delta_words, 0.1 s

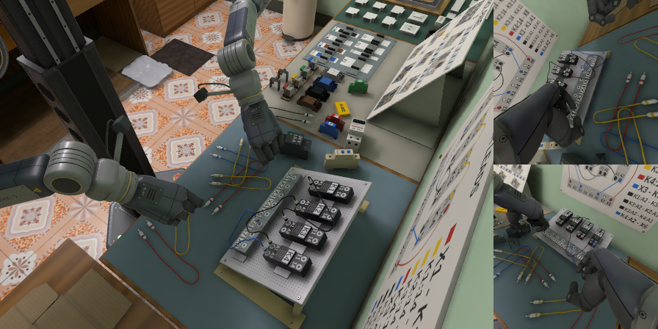R -161 605 354, 15 94 32, 94 -3 -33, 10, tips 18 30 106, 18 65 108, 6 44 74, -10 41 66, -22 39 60. L 10 637 489, 19 98 -7, -24 11 96, 6, tips 18 -32 107, 18 -62 108, 7 -43 74, -10 -40 66, -21 -39 60. Base. Camera 734, -4 80 59, 100 5 0

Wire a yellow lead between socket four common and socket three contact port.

R left 5 up 1 away 13 tipaway 1 cw 1 tipleft 2 close 1t500500500i500499501m500500500r500500500l501500499 L down 21 away 5 tipaway 5 cw 4 tipright 2 open 1t500500500i501500500m500500500r500500500l500500499 B500500500
